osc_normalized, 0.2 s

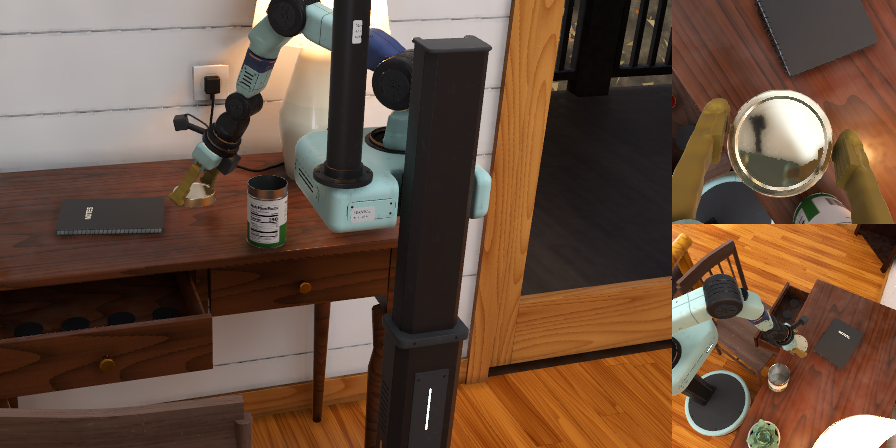R 368 288 253, 37 35 -86, 69 -72 0, 84. Camera -1291 583 991, 85 -30 -43, -31 -95 5

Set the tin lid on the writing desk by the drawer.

[0.003, 0.020, -0.251, 0.000, 0.000, 0.000, -0.59]
